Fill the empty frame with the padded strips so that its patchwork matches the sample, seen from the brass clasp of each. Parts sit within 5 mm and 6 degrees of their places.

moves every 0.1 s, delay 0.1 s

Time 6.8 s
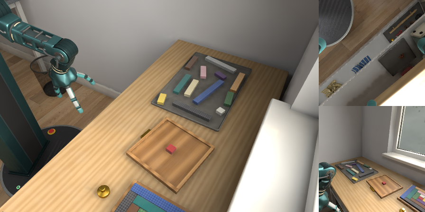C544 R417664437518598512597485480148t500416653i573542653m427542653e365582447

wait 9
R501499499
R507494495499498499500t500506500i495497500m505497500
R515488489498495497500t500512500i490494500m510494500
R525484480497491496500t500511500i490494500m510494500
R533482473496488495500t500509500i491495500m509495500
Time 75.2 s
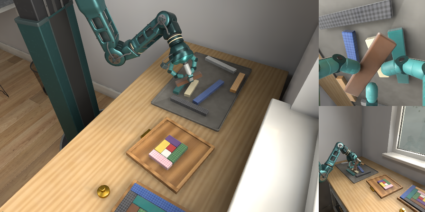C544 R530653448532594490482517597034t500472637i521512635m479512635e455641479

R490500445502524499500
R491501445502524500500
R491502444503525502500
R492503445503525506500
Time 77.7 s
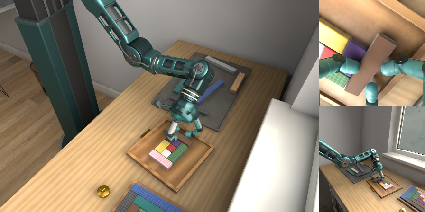C544 R519669388491598485565517574034t500472637i521512635m480512635e481620447

Rt500498500
Rt500497500i503502500m497502500
Rt500495501i504502500m496502500
Rt500495501
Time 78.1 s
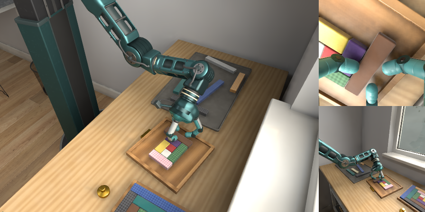C544 R519669388491598485565517574038t500470637i523513635m478513635e481620447

Rt500496501
Rt500497501
hold
hold
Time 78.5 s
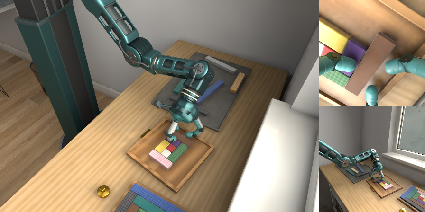C544 R519669388491598485565517574046t500465638i526515635m475515635e482620447

hold
hold
R499501500t500500501
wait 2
R499494501t500503499i500500501m500500501
R500486502500499499500t500505498i497498499m503498499
R501481511498496493500t500506498i496498499m504498499
R502481523497493487500t500504498
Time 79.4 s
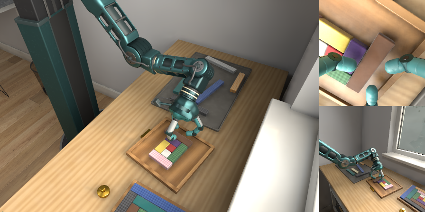C544 R518666388492598485564517575044t500468637i525515636m475514636e481620448

R503484537496489484500t500500501i502501501m497502501
R504486547495486484500t500499501
R505490554497484488500
R506493556498483493500i502501501
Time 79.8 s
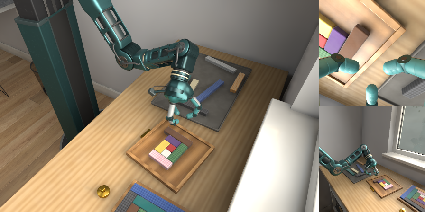C544 R520659402515597479555509583041t500470637i524514636m475514636e470632460

R508497557500484497500
R508499557501484500500
R508501557501484501500
R508503557501483503500
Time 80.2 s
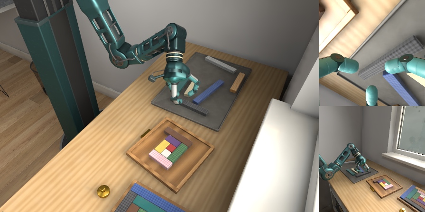C544 R524656427526595483534508594044t500470637i526515636m474515636e462638472

R510505557501483506500
R511507555502484508500
R510511547502487510500
R507514536501489510500
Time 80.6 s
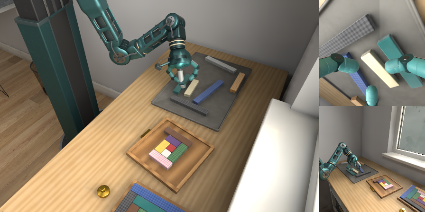C544 R528658451522597489510508599044t500470637i526515636m474515636e461639479

R503515522501494507500
R499513510502498504500
R498507503
R499502500
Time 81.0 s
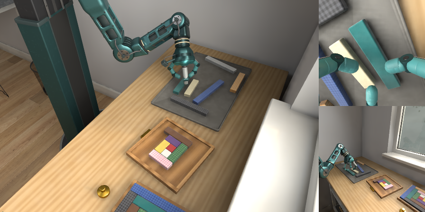C544 R529664462512599493499508600044t500470637i526515636m474515636e463639483

hold
hold
hold
R500503499
R501507498499501499500
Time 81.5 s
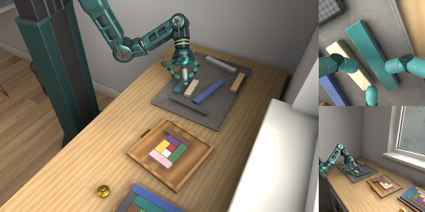C544 R529665462512599493499507600044t500470637i526515636m474515636e463639482

R501511498
R500512499500500500500
R499509500
R500506500
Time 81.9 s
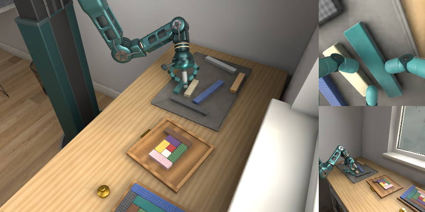C544 R529669461512599492500508600044t500470637i526515636m474515636e461639482

hold
hold
Rt500504500i498499500m502499501
Rt500506500i496498500m504498501
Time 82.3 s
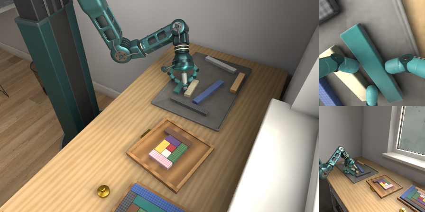C544 R529671461512599493500507600044t500470637i526515636m474515636e461639482

hold
Rt500504500i498499500m505497500
Ri500500499m505497499
Rt500503499
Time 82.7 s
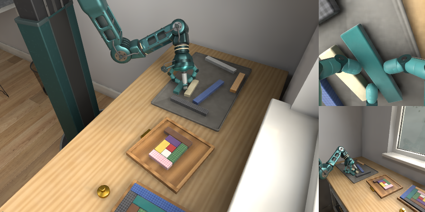C544 R529670461512599493500507600037t500475637i524514637m477513637e461639482

Rt500499499i498499499m501499499
Rt500501498i495497498m503498498
Rt500502498i493496497m504498497
Rt500502499i494497498m503498498
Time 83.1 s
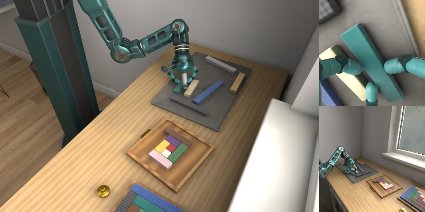C544 R529670461512599493500507600035t500475636i525514637m480512636e461639482

Ri496497498
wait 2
R500495500
R500489499
R500482493500500498500
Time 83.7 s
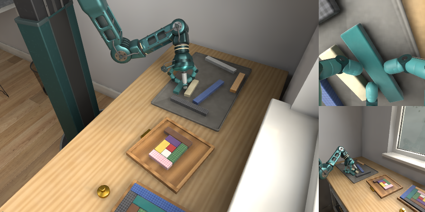C544 R529670461512599493500507600034t500476636i524514637m480511636e461639482

R499478485500501496500
R497478468499502492500
R496481452498503490500
R495485444496503491500
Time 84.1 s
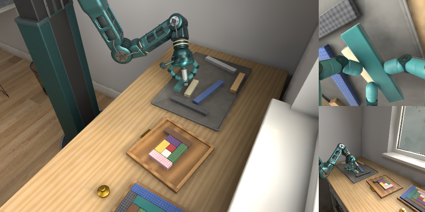C544 R529661454519598492502508600034t500476636i524514637m480511636e461639480

R497487443494503493500
R497489443494504495500t500501499i495497498
R497491444495504498500i494497498m503498498
R497492443495504500500t500502499
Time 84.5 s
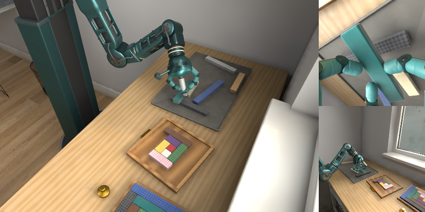C544 R527655429529595485508513599034t500476636i524514637m480511636e460639473

R497493442496504500500
R497493442496504500500
R497494442497505502500
R498495442500504504500
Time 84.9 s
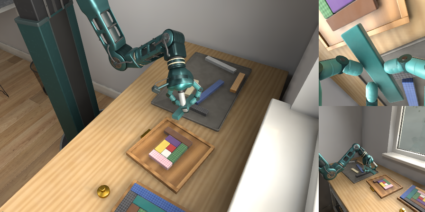C544 R526652404527594478513519597033t500477636i524514637m480511636e464636463

R499496441503504506500
R499498443507504510500
R499500446510503512500
R500501456512503512500
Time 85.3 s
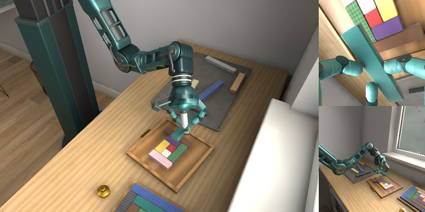C544 R524651380517597482517515597033t500477636i524514637m480511636e473625447

R500502466512502512500
R500503476510501510500
R500505485507501507500
R500505493504501504500
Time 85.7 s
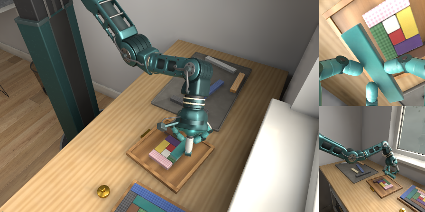C544 R523652364500600499519501598033t500477636i524514637m480511636e482605429

hold
R501500500500500500500
R501500500t500500499i495497498m502499499
hold
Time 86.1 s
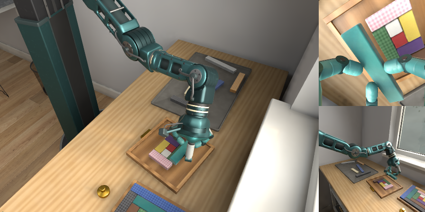C544 R523653362496600503520498598033t500477636i524514637m480511636e484598426

hold
R500501500
R500508501e500508500
R500516501e500516500
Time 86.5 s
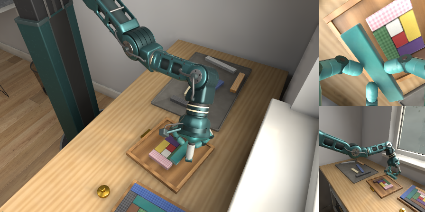C544 R523654362496600503519498598034t500476635i524514637m480511636e484598426

R500519500e500520500
R500516499e500518499
R500509500e500511499
Re501504500
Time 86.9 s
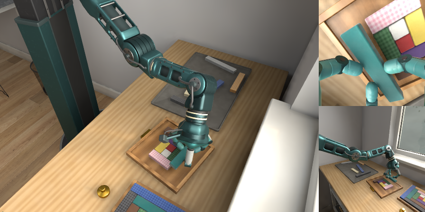C544 R523661362496600503519498598034t500476635i524514637m480511636e484606426

hold
hold
hold
R500511499501501500500
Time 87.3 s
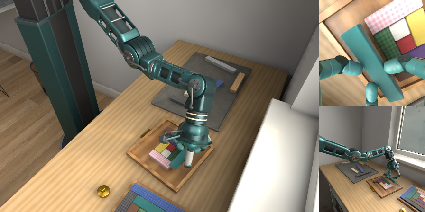C544 R523661362496600503519498598034t500476635i524514637m480511636e484607426

R499520499501502501500
R499517500
R499509501t500501500
R499504501
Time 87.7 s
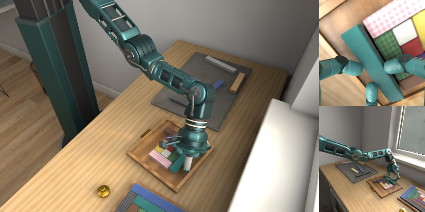C544 R523668362495600504521497598034t500476635i524514637m480511636e485605425

hold
R499501500t500498500i497498498m500500499
Rt500495501i501500499m495503500
Rt500492501i503502500m493504501
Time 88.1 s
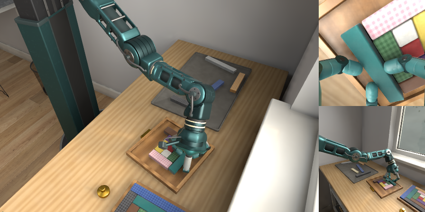C544 R523668362495600504521497598034t500475636i524514636m480512636e484605426

R500500500t500493501m493504501
Rt500496500i504502501
hold
Ri503502501
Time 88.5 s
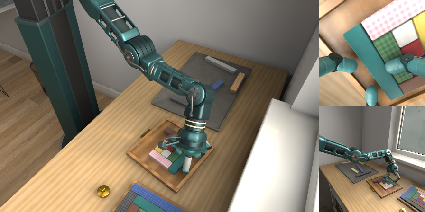C544 R523668362495600504521497598047t500468636i527516636m473516636e484606426

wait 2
R500493500
R500485501
R501484507496499497500i499500500
R502487513493499494500
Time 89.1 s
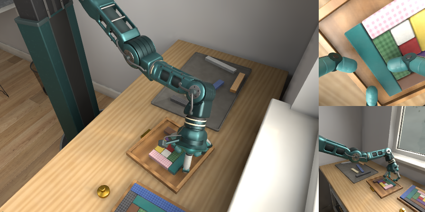C544 R523665362495600504521497598049t500468636i529517637m472516637e484606426

R501489517492499492500
R503489523490498491500
R504491533489497489500
R505492541488497488500
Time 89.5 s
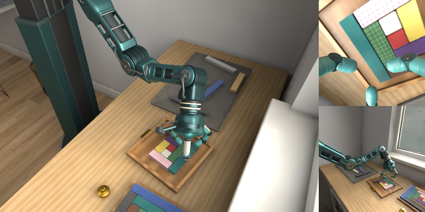C544 R524660369507599491520507598048t500468636i528516637m472516637e479623436

R506492549489496489500
R508493557492495490500
R509495561496495493500
R510497562501495497500
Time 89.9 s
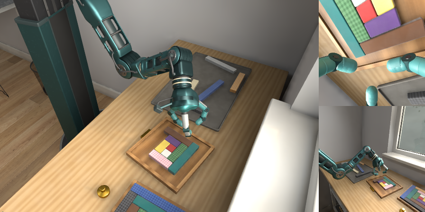C544 R527656389524594476516520597048t500468636i528516637m472516637e470638454

R511499561503494499500
R511501561504494499500
R511503562505494501500
R511505562506494503500
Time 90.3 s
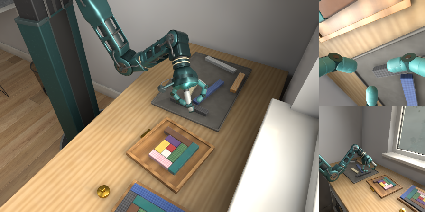C544 R532655415530593480509518598048t500468636i528516637m472516637e468643466

R512507561507495507500
R512510559508495511500
R512512552508495512500
R510515542506495512500
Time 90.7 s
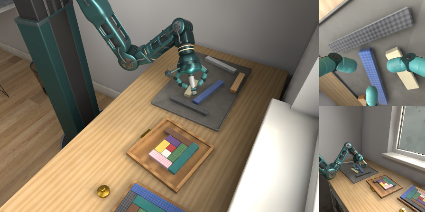C544 R536658441522597490501510600048t500468636i528516637m472516637e471643474

R506515527504497509500
R501514513503499505500
R499509504502500502500
hold
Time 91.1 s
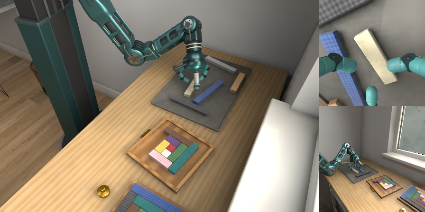C544 R539664454509600497495503600048t500468636i528516637m472516637e476641478

R500500500500500500500
hold
R500500500
R501503499
R501508499
R500511500
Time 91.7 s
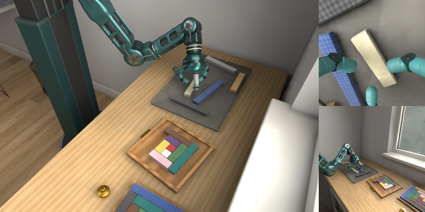C544 R538666454508600498495503600048t500468636i528516637m472516637e475641478

R500511500
R500509500
R500506500
R500503500
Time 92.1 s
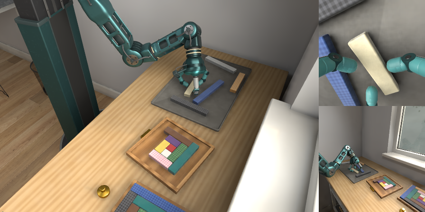C544 R539670454508600498495503600048t500468636i528516637m472516637e474642478

hold
hold
Rt500504500i496498500m504498500
hold
Ri496498500m504497500
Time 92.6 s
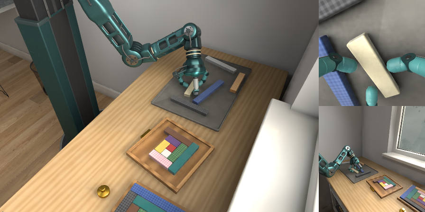C544 R539671454508600498495503600047t500469636i528516637m473516636e473642478

Rt500505500i495497500m504497500
Rt500501500i499499499m501500500
Rt500502499i497498498m503498498
Rt500502498i496497497m504498497
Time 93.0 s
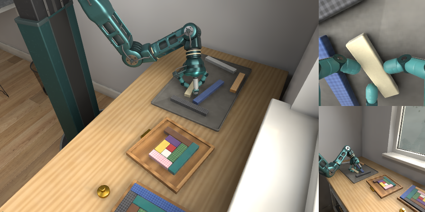C544 R539671454508600498495503600038t500473637i524514637m477513637e473642478

hold
Rt500503499i495497498m504498498
hold
hold
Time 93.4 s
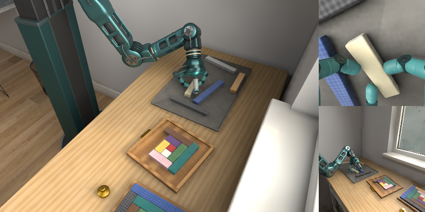C544 R539671454508600498495503600036t500474635i524514636m478513635e473642478

hold
R500495500
R500489499500500499500
R497481495499501497500
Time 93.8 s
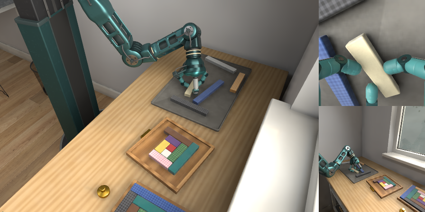C544 R539670454508600498496503600035t500474636i524514636m479512635e474642478

R493476489498502494500
R485478475496502490500
R477482460494503487500
R473486452493505488500
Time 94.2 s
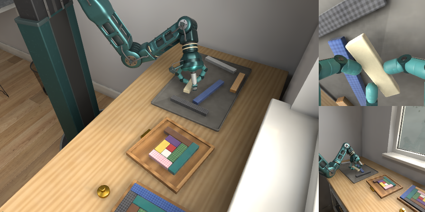C544 R536661449518598494498506600035t500475636i524514636m479512635e471643477

R473490450493505492500
R473493451494505497500
R474495450495506500500
R474497449496506502500
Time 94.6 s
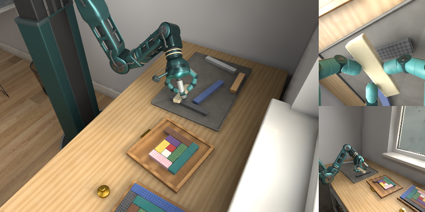C544 R524656427529594484506515599035t500475636i524514636m479512635e461647472

R473498449497505502500
R473500449497505502500
R474502449498506503500
R474504450501505504500
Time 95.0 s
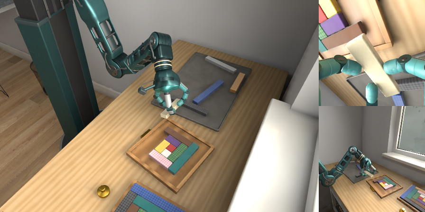C544 R513655405525594478513520597035t500475636i524514636m479512635e458646464

R475507451504504503500
R477510456506504502500
R481512465507503501500
R489513479505502500500
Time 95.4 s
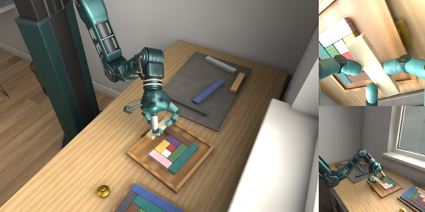C544 R501659385519596482519515597035t500475636i524514636m479512635e458643453

R496512491502501500500
R499507498
hold
R500500500
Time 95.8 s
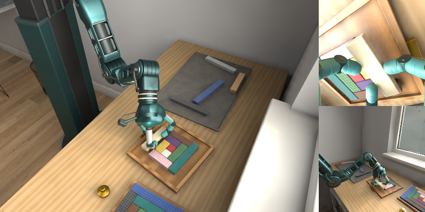C544 R498663379519597486520510597035t500475636i524514636m479512635e457642450

hold
R500501500
R500506500500501498500
R500511500500502497500
R500511499
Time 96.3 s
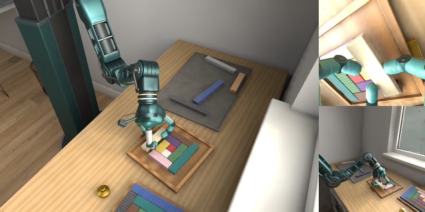C544 R498664379520597486521510597035t500475636i524514636m479512635e456643450

R501508499500500499500
R502504499
R502502500m502499499
Rt500499500i497498499m500500499
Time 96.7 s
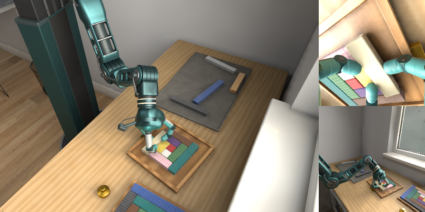C544 R499668378522597486522509597035t500475636i524514636m479512635e455644451

Rt500496501i501500500m496502501
R500500500t500494501i503502500m494504501
Rt500494501i504502500m493504502
Rt500497500
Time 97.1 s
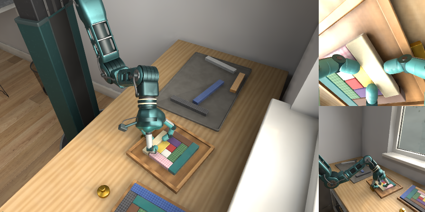C544 R499668378522597486522509597040t500471636i525514637m476514635e455643451

Rm498501501
hold
hold
hold
R500492501
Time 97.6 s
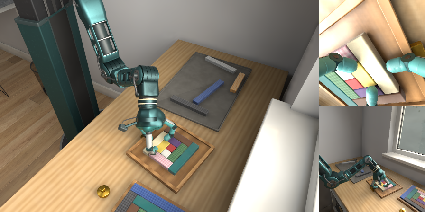C544 R499668378522597486522509597048t500468636i528516637m472516637e455644451

R502484503
R512481512497496501500
R523482523494492503500
R533485534492488503500
